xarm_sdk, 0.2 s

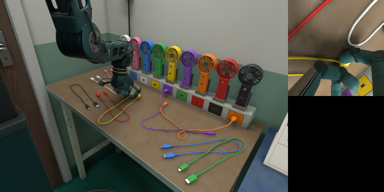R 388 129 -2, 43 7 -90, 89 14 43, 25, tips 0 29 104, 14 8 136, -14 8 136. Base. Camera -111 -419 439, 64 58 -50, 68 -73 1
arm.set_servo_cartesian([387.6, 129.4, -1.6, 154.4, -0.2, 99.1])
arm.set_gripper_position(141)
arm.move_thumb(0.0, 29.4, 104.5)
arm.move_index(14.0, 8.1, 136.3)
arm.move_middle(-14.0, 8.1, 136.1)
base.move(0.0, 0.0, 0.0)

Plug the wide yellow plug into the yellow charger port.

arm.set_servo_cartesian([387.6, 129.4, -1.5, 154.4, -0.2, 99.1])
arm.set_gripper_position(43)
arm.move_thumb(0.0, 29.3, 104.5)
arm.move_index(1.0, 0.1, 126.3)
arm.move_middle(-1.0, 1.1, 126.1)
